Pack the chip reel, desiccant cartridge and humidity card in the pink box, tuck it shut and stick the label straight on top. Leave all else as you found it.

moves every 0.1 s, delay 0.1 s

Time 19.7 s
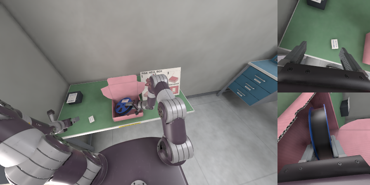C550 R476683364417549526453413515040e527585339 L381657318480579558595500532094e413547271 E488550

R501500499500500499500
R502501498499500496528
R502503498497500490500
R504506498495500486510 L502501501
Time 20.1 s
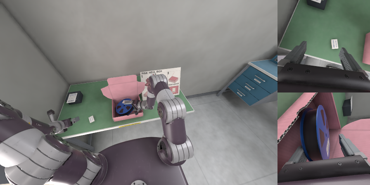C550 R476684364421556525446417517083e525582338 L381657318480579558595500532094e413547272 E488550

R506511497494500483500 L505505503
R508514498495500482500 L511513509500501500494
R509517497495500482500 L520522518
R508516497495500483500 L525528523499502500486
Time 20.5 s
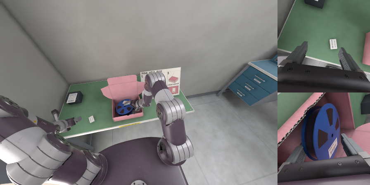C549 R479691363438576519427435522094e521578336 L386663323481579558595500532088e412551278 E488550

R506513498495500484500 L527529524
R505507498496501487500 L524532523500502500496
R507500497497501491500 L517535522500502500500
R507496497499500495500 L510529516
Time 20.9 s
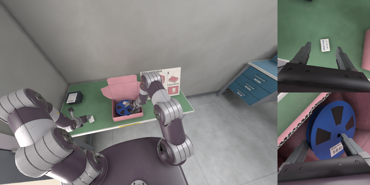C550 R481694362454588514416452527094e516576334 L395678334482580558596500529070e412564292 E488550

R505498497499500497500 L505516508
R503499498 L502505502
R502499498 L501500500
hold
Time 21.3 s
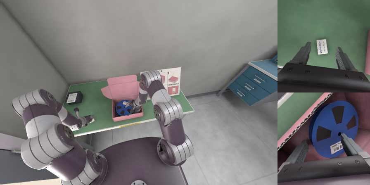C550 R483694362456589513415454527094e516575334 L396683336483580558596500529070e411568295 E488550

hold
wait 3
R502499499 L501497498
hold
hold
